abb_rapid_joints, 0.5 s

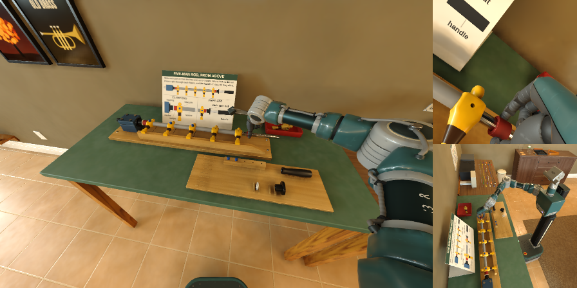R joints 94 39 -102 85 59 -63 67, 681 -165 74, 0 -2 -100, 98 -19 0, 12, tips 15 28 125, 15 65 125, 6 44 69, -10 41 61, -22 40 55. Torso joints 655. Base. Head 0 44. Camera 137 -3 530, 72 0 -70, 0 -100 0
MoveAbsJ [94.3,39.2,-102.4,85.2,59.1,-63.5,67.2], vmax, fine, tool0;
g_MoveTo 11.6;
Set_thumb [14.5,27.7,124.8];
Set_index [15.1,65.0,125.4];
Set_middle [6.4,43.6,68.7];
Set_ring [-10.3,41.0,60.7];
Set_little [-21.7,40.0,55.0];
Set_torso [654.7];
Set_base [0.0,0.0,0.0];
Set_head [-0.1,44.0];

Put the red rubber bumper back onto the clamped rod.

MoveAbsJ [93.9,36.4,-101.8,83.9,58.9,-64.5,68.4], vmax, fine, tool0;
g_MoveTo 0.0;
Set_thumb [15.4,34.0,123.5];
Set_index [15.5,58.5,123.9];
Set_middle [6.3,43.5,68.9];
Set_ring [-10.5,41.2,60.7];
Set_little [-21.2,39.9,55.3];
Set_base [-0.1,-0.1,0.0];
